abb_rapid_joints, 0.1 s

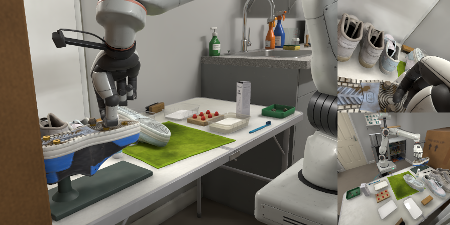R joints -61 12 96 -67 89 75, 447 401 861, 3 -1 -100, 87 -48 3, 9, tips 25 45 155, 25 88 156, 9 62 105, -14 57 94, -30 55 84. Torso joints 282. Base. Camera -164 844 1072, 66 -71 -24, -73 -68 -3
MoveAbsJ [-60.6,12.0,96.4,-66.8,89.5,75.4], vmax, fine, tool0;
g_MoveTo 8.9;
Set_thumb [24.6,44.9,154.7];
Set_index [24.9,88.4,156.3];
Set_middle [9.1,61.9,105.0];
Set_ring [-13.8,57.1,93.6];
Set_little [-30.1,55.5,84.2];
Set_torso [282.1];
Set_base [0.0,0.0,0.0];

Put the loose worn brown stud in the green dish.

MoveAbsJ [-61.0,15.7,92.0,-69.0,97.4,77.7], vmax, fine, tool0;
g_MoveTo 9.0;
Set_thumb [24.8,44.9,154.8];
Set_index [24.9,88.1,156.2];
Set_middle [9.1,62.1,105.2];
Set_little [-29.9,55.4,84.1];
Set_base [0.0,0.1,0.0];
